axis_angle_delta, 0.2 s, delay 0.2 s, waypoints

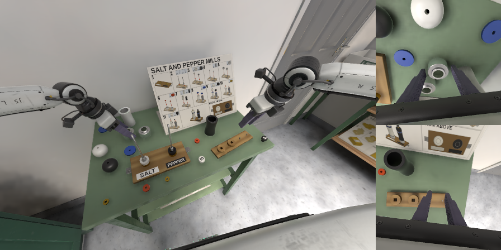R 465 -339 87, 29 6 -96, 21 -98 1, 34. L 575 174 27, 19 -29 -94, 84 54 0, 67. Base. Camera 149 -17 469, 68 -14 -72, -21 -98 0

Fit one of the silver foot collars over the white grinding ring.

right position: 0.0 0.0 0.0; rotation: 0.67 0.49 0.56 0.7
left rotation: 0.15 -0.83 0.53 0.1; gripper: 4.3
base: 0.0 0.0 0.0
